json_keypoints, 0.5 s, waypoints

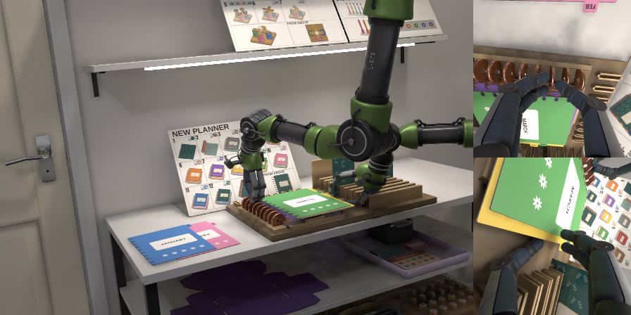R 435 119 837, 69 47 -55, 45 31 84, 26, tips 0 -22 145, 12 21 147, -12 21 146. L 539 351 857, -4 0 -100, 100 -4 -4, 8, tips 0 13 146, 12 -12 146, -12 -12 147. Base. Camera -796 1016 1295, 89 -41 -21, -43 -90 -8
{"right": {"points": [351.4, 62.3, 903.1, 424.1, 111.8, 818.3, 444.9, 125.8, 856.7], "thumb": [0.0, -21.7, 145.2], "index": [11.5, 21.3, 146.6], "middle": [-11.5, 21.3, 146.3]}, "left": {"points": [543.3, 350.9, 977.0, 553.0, 350.4, 856.6, 524.7, 351.6, 857.6], "thumb": [0.0, 13.4, 145.7], "index": [11.5, -12.0, 146.5], "middle": [-11.5, -12.1, 146.7]}, "base": [0.0, 0.0, 0.000]}

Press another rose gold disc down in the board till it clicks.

{"right": {"points": [351.7, 60.9, 902.4, 424.2, 111.1, 817.7, 445.0, 125.3, 856.7], "thumb": [0.0, -22.1, 145.2], "index": [11.5, 21.4, 146.6], "middle": [-11.5, 21.4, 146.3]}, "left": {"points": [541.9, 350.7, 967.5, 551.8, 350.3, 847.1, 523.4, 351.5, 848.1], "thumb": [0.0, 13.7, 145.8], "index": [11.5, -12.2, 146.4], "middle": [-11.5, -11.7, 147.0]}}
